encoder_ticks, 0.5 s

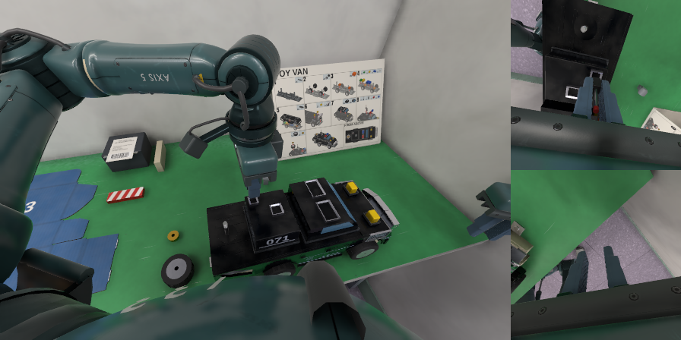R joints 96 71 -103 103 -90 82 31, 434 -381 114, 1 -1 -100, 0 -100 1, 23. L joints 98 35 -85 123 -80 94 28, 341 92 212, 0 0 -100, 87 49 0, 11. Torso joints 380. Base. Head 16 46. Camera 107 22 509, 67 19 -72, 27 -96 0
3141,2861,872,3220,1018,2979,2405,23,3165,2448,1077,3446,1143,3118,2364,11,380,0,0,2048,2225,2568

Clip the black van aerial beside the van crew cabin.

3141,2861,872,3220,1018,2979,2405,23,3150,2447,1065,3450,1122,3106,2366,1,380,0,0,2048,2224,2568
